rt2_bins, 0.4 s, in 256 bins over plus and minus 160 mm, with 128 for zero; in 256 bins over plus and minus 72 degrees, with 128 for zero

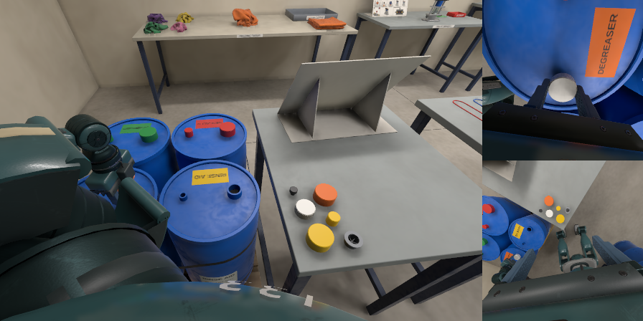R 413 46 478, 0 0 -100, 0 -100 0, 110. L 165 509 31, 0 0 -100, 82 57 0, 49. Base. Head 40 44. Camera 92 53 500, 55 46 -69, 64 -77 0

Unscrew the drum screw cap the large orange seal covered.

0 128 128 128 128 128 128 0 128 128 128 128 128 128 113 128 128 128 128 128
